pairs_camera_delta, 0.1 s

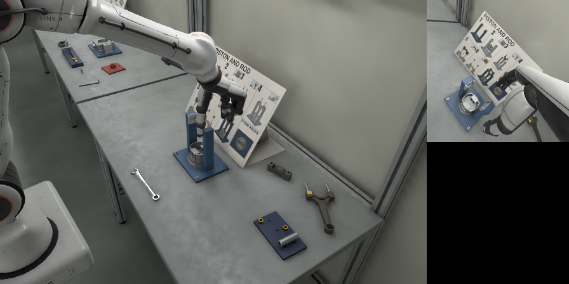R 3 -59 1022, -10 81 57, 61 -41 68, 112, tips 22 2 176, 33 134 178, 9 135 178, -14 57 94, -30 55 85. Base. Camera 778, 0 -79 -62

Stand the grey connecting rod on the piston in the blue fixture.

position x=+43 y=+31 z=-10 rotation rx=-0.8 ry=+6.6 rz=+2.9 grip=-22 thumb thumb_x=+0 thumb_y=+14 thumb_z=+0 index index_x=+0 index_y=-12 index_z=+0 middle middle_x=+0 middle_y=-12 middle_z=+0 ring ring_x=+0 ring_y=+0 ring_z=+0 little little_x=+0 little_y=+0 little_z=+0 | base forward=+0 left=+0 turn_left=+0.0
